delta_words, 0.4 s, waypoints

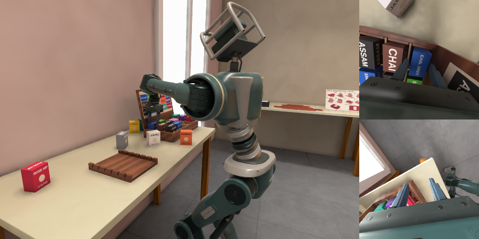R 213 253 1527, 1 100 1, 76 0 -65, 51. L -161 305 1262, -2 100 1, -90 -2 43, 51. Base. Camera 405, 0 22 98, 100 -2 0

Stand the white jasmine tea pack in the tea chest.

R right 0 tipaway 0 L right 4 up 50 near 31 tipnear 4 cw 7 tipleft 4 open 9 B500500500
